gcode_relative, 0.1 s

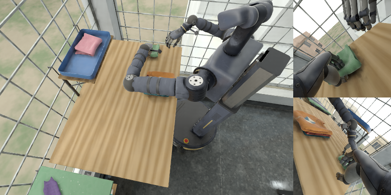R 455 -128 82, 10 24 -97, 37 89 26, 31, tips 15 24 124, 21 70 125, 4 70 125, -13 70 122, -28 72 109. L 568 -2 21, 9 -13 -99, -53 83 -16, 29, tips 15 -24 124, 21 -69 125, 4 -68 125, -12 -70 122, -27 -71 109. Base. Camera -19 641 934, 32 -32 -89, -73 -68 -2

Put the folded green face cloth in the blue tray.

T1 G91 G1 X0.0 Y0.0 Z0.0 A0.0 B0.0 C0.0 S30.7
T2 G91 G1 X0.1 Y-1.1 Z0.0 A0.0 B0.0 C0.0 S22.0
T2 M100 (thumb) 0.0 -1.1 0.0
T2 M100 (index) -0.1 1.5 -0.1
T2 M100 (middle) 0.0 1.5 -0.1
T2 M100 (ring) 0.0 1.3 -0.1
T2 M100 (little) 0.0 1.1 0.0
